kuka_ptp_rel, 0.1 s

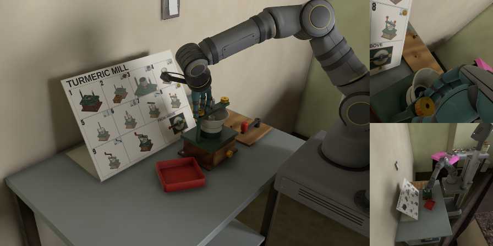R joints -13 35 41 86 -50 95 139, 430 207 179, 0 0 -100, 23 -97 0, 32, tips 13 16 105, 18 61 105, 4 61 105. Torso joints 538. Base. Camera -87 907 640, 55 -67 -50, -76 -65 5

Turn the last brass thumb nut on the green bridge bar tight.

PTP_REL {A1 3.81, A2 -4.61, A3 1.85, A4 5.83, A5 -1.55, A6 -8.69, A7 -8.29}
GRIP(32.1)
